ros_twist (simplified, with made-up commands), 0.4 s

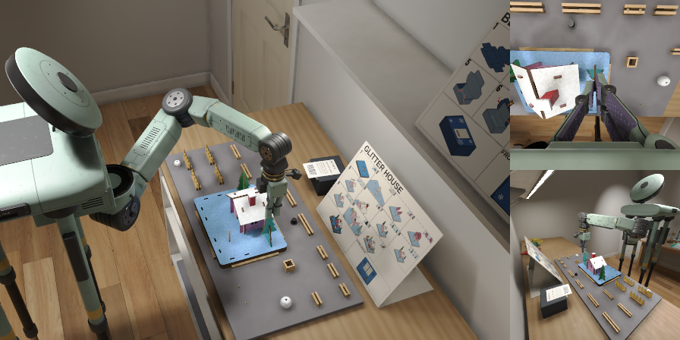R 664 -111 173, 0 0 -100, 0 -100 0, 3. Base. Camera 173 -1180 1405, 28 69 -67, 93 -36 2

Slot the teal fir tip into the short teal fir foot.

twist: {linear: {x: 0.000, y: 0.000, z: -0.020}, angular: {x: 0.00, y: 0.00, z: 0.00}}
gripper: {position: 0.000}
cmd_vel: {linear: {x: 0.000, y: 0.000}, angular: {z: 0.000}}
